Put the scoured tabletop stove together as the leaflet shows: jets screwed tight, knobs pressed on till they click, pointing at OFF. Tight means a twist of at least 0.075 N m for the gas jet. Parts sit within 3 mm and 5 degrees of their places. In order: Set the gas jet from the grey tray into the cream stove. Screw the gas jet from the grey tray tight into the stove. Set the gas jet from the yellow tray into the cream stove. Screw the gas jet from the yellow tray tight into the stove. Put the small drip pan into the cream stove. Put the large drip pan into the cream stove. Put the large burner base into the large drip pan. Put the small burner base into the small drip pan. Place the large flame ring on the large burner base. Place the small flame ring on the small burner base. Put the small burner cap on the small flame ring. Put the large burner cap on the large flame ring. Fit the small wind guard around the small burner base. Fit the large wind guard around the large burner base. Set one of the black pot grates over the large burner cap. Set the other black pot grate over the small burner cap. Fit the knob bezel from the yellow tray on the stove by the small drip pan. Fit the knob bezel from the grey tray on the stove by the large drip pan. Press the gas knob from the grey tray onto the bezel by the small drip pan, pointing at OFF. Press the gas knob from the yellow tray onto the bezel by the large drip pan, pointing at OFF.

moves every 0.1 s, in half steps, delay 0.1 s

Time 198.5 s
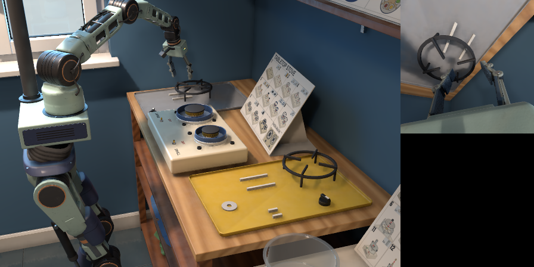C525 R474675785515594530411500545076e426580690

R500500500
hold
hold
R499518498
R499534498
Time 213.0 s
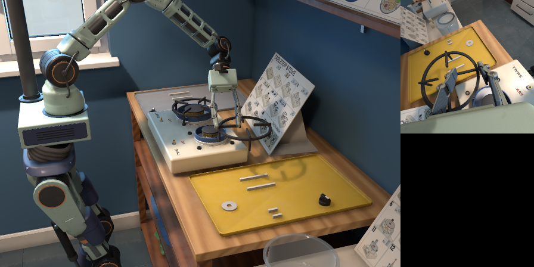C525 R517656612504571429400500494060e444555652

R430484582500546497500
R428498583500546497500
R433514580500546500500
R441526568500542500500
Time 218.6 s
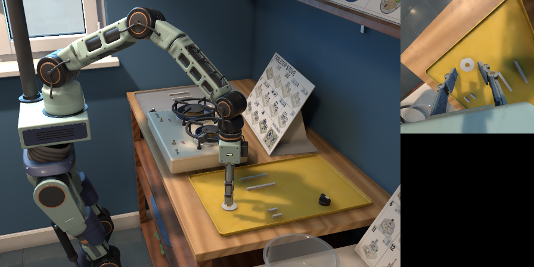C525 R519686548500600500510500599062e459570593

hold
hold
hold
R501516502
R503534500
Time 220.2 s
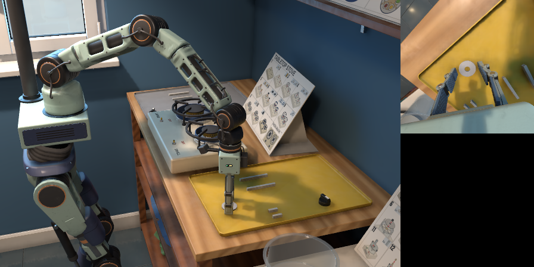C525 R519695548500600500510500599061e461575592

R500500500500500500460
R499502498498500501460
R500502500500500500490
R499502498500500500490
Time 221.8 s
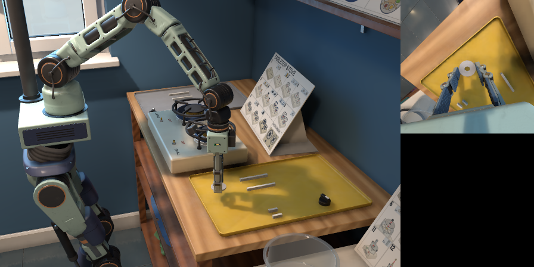C525 R509684562501600500510500599046e454558603

R447466581
R446466582
R446466582
R447464581
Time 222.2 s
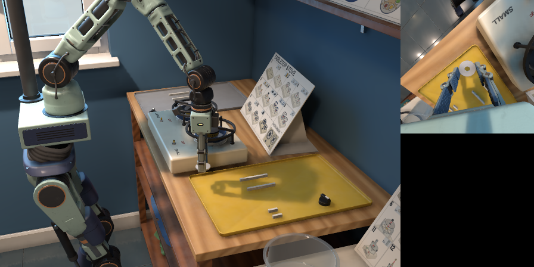C525 R497676580501600500510500599046e443545614

R447464581
R446466580
R446468582
R449482574
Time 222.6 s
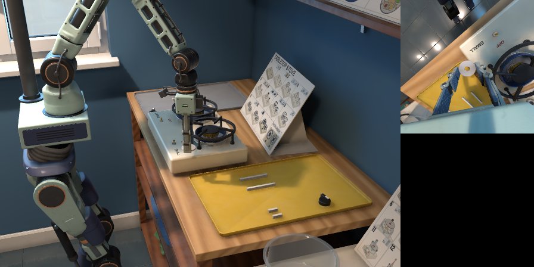C525 R485668598501600500510500599046e429535622

R457498565
R476518540
R490532516
R497530503
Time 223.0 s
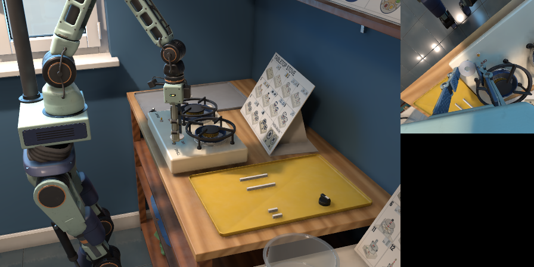C525 R476668612500600499510501599046e422531627

R500516500
hold
R500502500
hold
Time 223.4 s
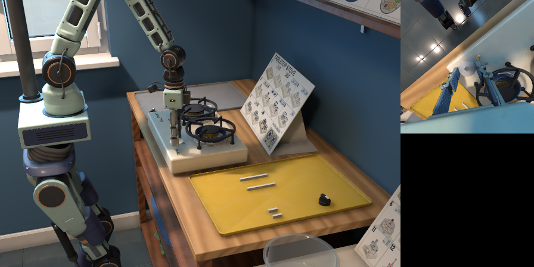C525 R476672612500600500510500599046e425532627

R500500500
hold
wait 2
R493504523
R488508546
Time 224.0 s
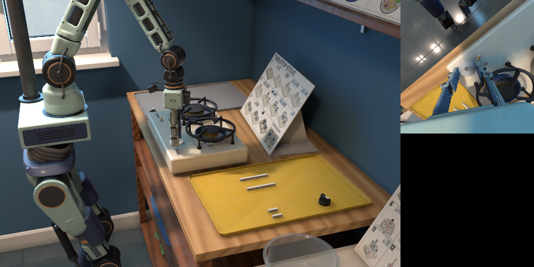C525 R476672612500600500510500599046e425532627

R486512550
R489516540
R492516522
R498512507
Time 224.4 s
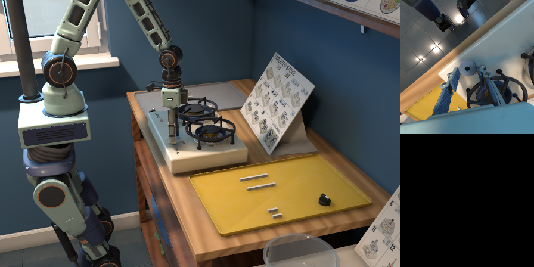C525 R473674621500600500510500599046e424532631

R500512500
R500512500
R500512500
R500510500
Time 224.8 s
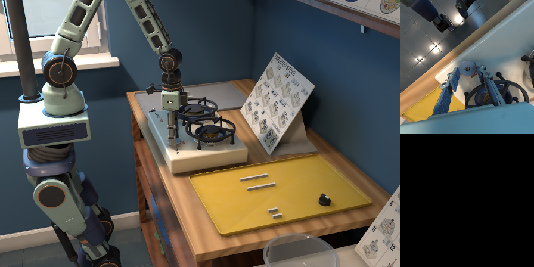C525 R473677622500600500510500599046e426534632

R500506500
hold
hold
hold
hold
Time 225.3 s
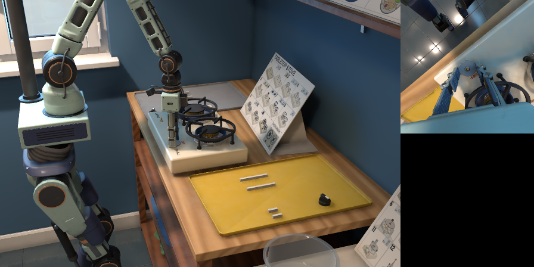C525 R473679622500600500510500599046e427534632

R500502500500500500512
hold
R500500500
hold
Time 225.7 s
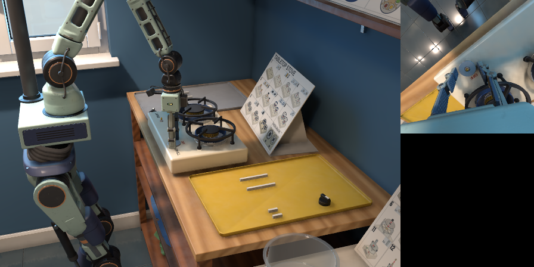C525 R473679622500600500510500599058e428534632

hold
hold
R499474506
R497450515500498500503
R495446545500492500500
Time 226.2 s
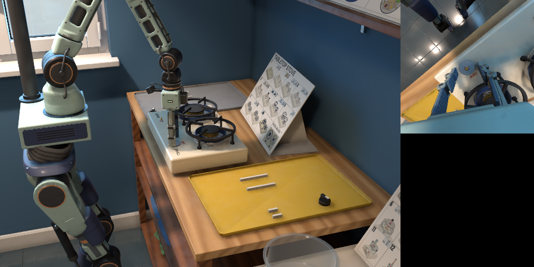C525 R473675623500600500510500600059e426533632

R493456577500484500500
R492464596500478500500
R489472601500478500500
R489478601500478500500
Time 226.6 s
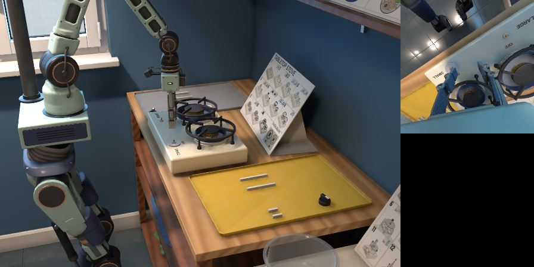C525 R471666640500600500497500600061e415529634

R491482600500478500500
R490484606501478502500
R489488604501478502500e494508538
R489492604501478502500
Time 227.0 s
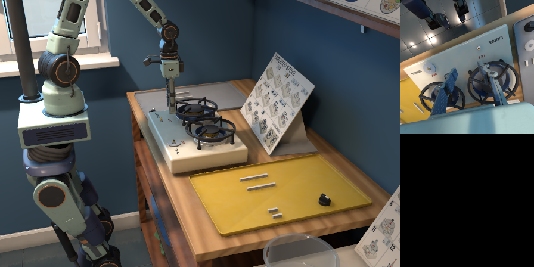C525 R469662663500600499481501598061e412529640

R489494604500478500500
R489496604502478499500
R489496604503478500500
R490500603503476500500
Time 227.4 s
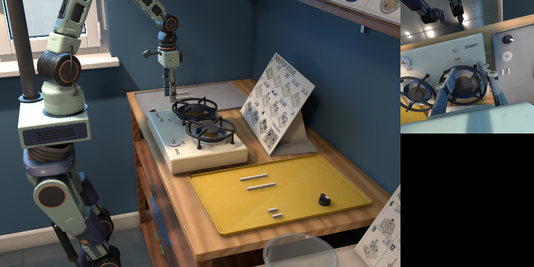C525 R467660686500600499464501593061e411532649

R489506604502476499500
R488524597500480500500
R490544590501486502500
R493562580503486500500
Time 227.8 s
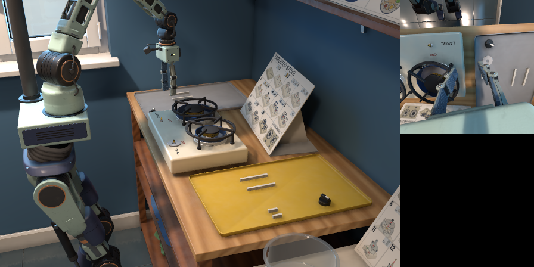C525 R464664708500600499449501586061e414538660

R494568572502484499500
R493568567502484499500
R495566563502484499500
R497552544502490499500
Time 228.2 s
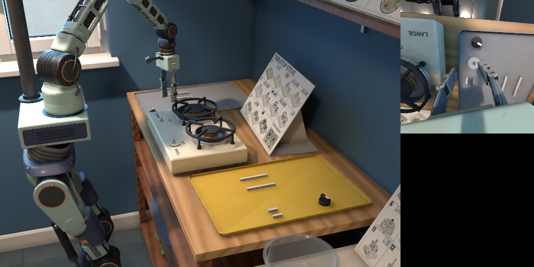C525 R463678724500600499440501580061e419550673

R497538528503496500500
R498524514504498499500
R500514503
R500506497
